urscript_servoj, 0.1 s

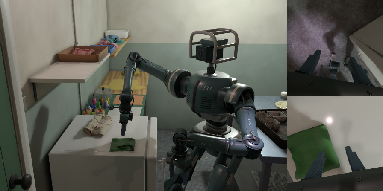R joints -51 139 33 109 -74 56 -89, 448 -264 56, 6 -6 -100, -66 -75 0, 49. L joints 64 43 -66 96 72 -97 50, 483 215 13, 0 0 -100, 3 -100 0, 67. Torso joints 360. Base. Camera 1286 964 773, -59 -74 -32, -78 63 0
servoj([-0.8844, 2.4289, 0.5742, 1.9051, -1.2828, 0.9804, -1.5521]) # right
rq_move(142) # right
servoj([1.1257, 0.7420, -1.1569, 1.6742, 1.2582, -1.7013, 0.8707]) # left
rq_move(100) # left
set_torso([0.360])
set_base([0.000, 0.000, 0.0000])

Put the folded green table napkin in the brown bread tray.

servoj([-0.8996, 2.4290, 0.5808, 1.8938, -1.2784, 0.9738, -1.5726]) # right
servoj([1.1253, 0.7413, -1.1571, 1.6734, 1.2579, -1.7009, 0.8704]) # left
set_base([0.000, 0.000, 0.0001])
